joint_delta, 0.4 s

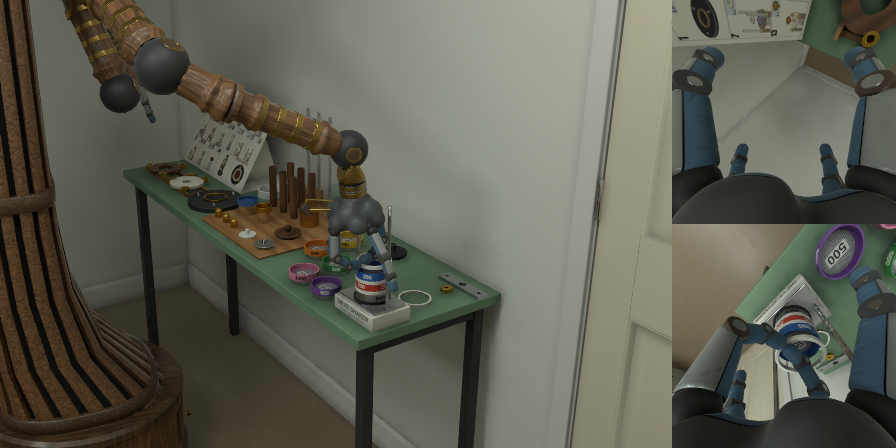R joints 84 68 -110 69 77 -58 -19, 564 -721 128, 12 3 -99, 97 19 13, 0, tips 0 -9 161, 116 0 177, 0 10 161, -115 0 177. L joints -63 31 132 132 -5 -79 -9, 396 581 246, 39 42 -82, -23 -82 -53, 195, tips 0 110 179, 110 0 179, 0 -110 179, -110 0 179. Torso joints 532. Base. Camera -201 -2330 951, 37 85 -37, 92 -40 0

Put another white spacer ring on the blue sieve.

R495490499486495506493500t500503498i500500500m500494496r500500500 B500500500
